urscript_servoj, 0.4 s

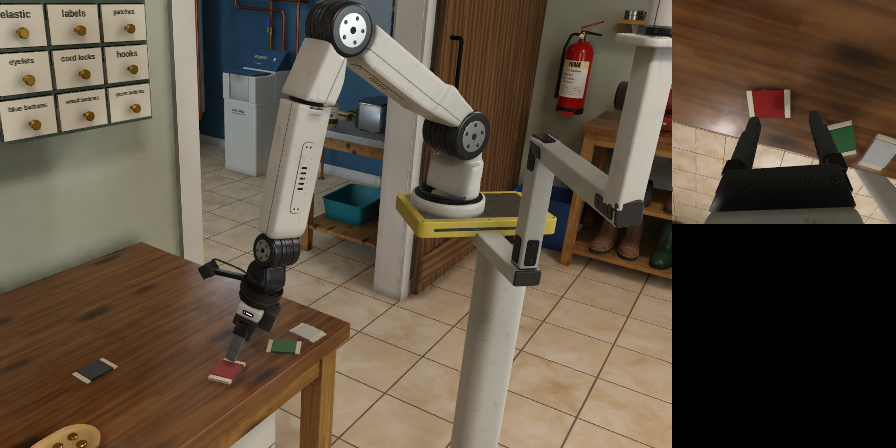R joints -24 51 117 80 -13 -34, 499 126 827, 30 -11 -95, -40 -92 -2, 56. Camera 529 1030 1401, -19 -91 -37, -98 18 5
servoj([-0.4168, 0.8933, 2.0443, 1.4044, -0.2274, -0.5988])
rq_move(46)

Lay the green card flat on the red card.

servoj([-0.3822, 0.8347, 2.2570, 0.7893, -0.2704, -0.1164])
rq_move(49)
